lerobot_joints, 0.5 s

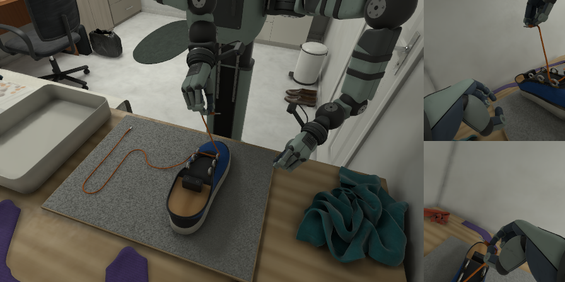R joints 107 3 80 102 71 47 22, 536 97 238, 37 40 -84, 93 -17 33, 0, tips 15 30 91, 16 44 92, 5 37 57, -8 35 50. L joints 112 41 -11 104 -69 17 -54, 521 268 113, 40 -55 -73, -86 4 -51, 7, tips 14 -25 90, 15 -53 92, 6 -36 62, -8 -34 56. Torso joints 742. Base. Camera 939 224 582, -68 -19 -71, -30 95 3
{"right_j1.pos": 107.0, "right_j2.pos": 3.2, "right_j3.pos": 80.3, "right_j4.pos": 102.2, "right_j5.pos": 71.4, "right_j6.pos": 47.2, "right_j7.pos": 22.3, "right_grip.pos": 0, "right_thumb_x.pos": 14.6, "right_thumb_y.pos": 30.2, "right_thumb_z.pos": 90.8, "right_index_x.pos": 16.4, "right_index_y.pos": 43.6, "right_index_z.pos": 92.3, "right_middle_x.pos": 5.2, "right_middle_y.pos": 36.7, "right_middle_z.pos": 56.9, "right_ring_x.pos": -8.4, "right_ring_y.pos": 34.9, "right_ring_z.pos": 50.2, "left_j1.pos": 112.4, "left_j2.pos": 41.5, "left_j3.pos": -11.2, "left_j4.pos": 104.4, "left_j5.pos": -68.5, "left_j6.pos": 17.2, "left_j7.pos": -54.3, "left_grip.pos": 9, "left_thumb_x.pos": 14.4, "left_thumb_y.pos": -25.0, "left_thumb_z.pos": 90.3, "left_index_x.pos": 15.0, "left_index_y.pos": -53.4, "left_index_z.pos": 91.9, "left_middle_x.pos": 5.5, "left_middle_y.pos": -36.4, "left_middle_z.pos": 62.1, "left_ring_x.pos": -8.2, "left_ring_y.pos": -33.5, "left_ring_z.pos": 55.7, "t1.pos": 742.1, "forward.pos": 0.0, "left.pos": 0.0, "turn_left.pos": 0.0}

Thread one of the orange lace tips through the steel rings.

{"right_j1.pos": 114.5, "right_j2.pos": 21.5, "right_j3.pos": 79.1, "right_j4.pos": 116.7, "right_j5.pos": 67.8, "right_j6.pos": 55.2, "right_j7.pos": 21.6, "right_grip.pos": 1, "right_thumb_x.pos": 15.2, "right_thumb_y.pos": 34.0, "right_thumb_z.pos": 89.2, "right_index_x.pos": 16.9, "right_index_y.pos": 40.2, "right_index_z.pos": 90.2, "right_middle_x.pos": 5.2, "right_middle_y.pos": 36.8, "right_middle_z.pos": 57.1, "right_ring_x.pos": -8.4, "right_ring_y.pos": 34.9, "right_ring_z.pos": 50.9, "left_j1.pos": 112.5, "left_j2.pos": 41.5, "left_j3.pos": -11.3, "left_j4.pos": 104.4, "left_j5.pos": -68.5, "left_j6.pos": 17.1, "left_j7.pos": -54.2, "left_grip.pos": 9, "left_thumb_x.pos": 14.5, "left_thumb_y.pos": -24.4, "left_thumb_z.pos": 90.4, "left_index_x.pos": 15.0, "left_index_y.pos": -52.6, "left_index_z.pos": 91.9, "left_middle_x.pos": 5.5, "left_middle_y.pos": -36.5, "left_middle_z.pos": 62.2, "left_ring_x.pos": -8.2, "left_ring_y.pos": -33.5, "left_ring_z.pos": 55.8, "t1.pos": 741.7, "forward.pos": 0.0, "left.pos": 0.0, "turn_left.pos": 0.0}
